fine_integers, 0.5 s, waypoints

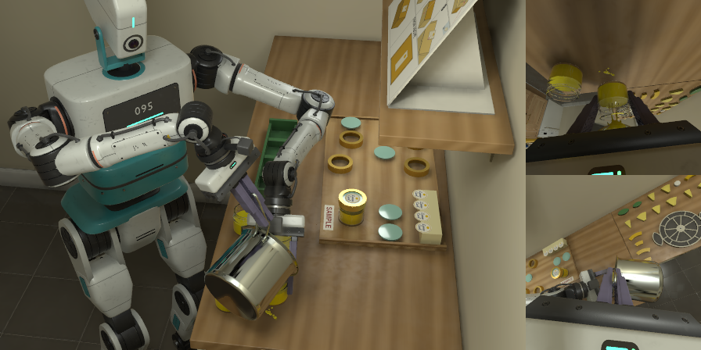R 610 7 320, 31 36 -88, 24 -92 -30, 6. L 595 42 81, 52 -47 -71, 67 74 0, 65. Base. Camera 1497 -656 1290, -63 47 -61, 61 80 -1
61035,706,32043,-27410,-2725,-4971,571,59542,4164,8087,8597,22296,-3527,6518,0,0,0

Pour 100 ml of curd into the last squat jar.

61859,-3043,31286,-25659,-2023,-4242,0,59482,4167,8198,8593,22282,-3519,5513,-20,2,5
